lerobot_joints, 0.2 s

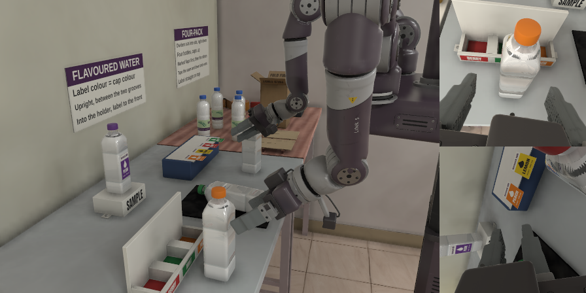R joints -27 38 54 92 12 -62 64, 481 -17 169, 81 21 -54, -35 -57 -75, 24. L joints 96 53 26 121 -74 -55 -27, 214 438 164, 78 9 -61, 10 -99 -2, 88. Torso joints 915. Base. Camera -92 1055 544, 49 -81 -32, -86 -51 -2
{"right_j1.pos": -27.4, "right_j2.pos": 38.1, "right_j3.pos": 54.2, "right_j4.pos": 92.3, "right_j5.pos": 12.3, "right_j6.pos": -61.8, "right_j7.pos": 63.7, "right_grip.pos": 26, "left_j1.pos": 95.5, "left_j2.pos": 53.4, "left_j3.pos": 26.2, "left_j4.pos": 121.0, "left_j5.pos": -73.7, "left_j6.pos": -55.4, "left_j7.pos": -27.0, "left_grip.pos": 94, "t1.pos": 915.2, "forward.pos": 0.0, "left.pos": 0.0, "turn_left.pos": 0.0}

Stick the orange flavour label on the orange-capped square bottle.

{"right_j1.pos": -27.9, "right_j2.pos": 44.9, "right_j3.pos": 55.4, "right_j4.pos": 84.6, "right_j5.pos": 12.7, "right_j6.pos": -69.0, "right_j7.pos": 70.4, "right_grip.pos": 26, "left_j1.pos": 100.4, "left_j2.pos": 58.7, "left_j3.pos": 27.7, "left_j4.pos": 117.9, "left_j5.pos": -77.4, "left_j6.pos": -61.1, "left_j7.pos": -28.0, "left_grip.pos": 94, "t1.pos": 915.2, "forward.pos": 0.0, "left.pos": 0.1, "turn_left.pos": 0.0}
